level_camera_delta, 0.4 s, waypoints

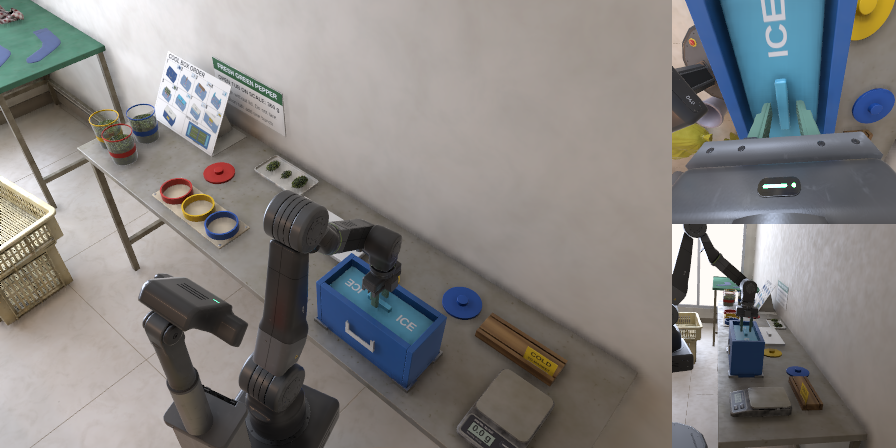R 117 1267 966, 0 100 0, 68 0 73, 35. Base. Camera 2261, 0 71 70, 100 0 0

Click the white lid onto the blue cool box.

R480467569500500500510
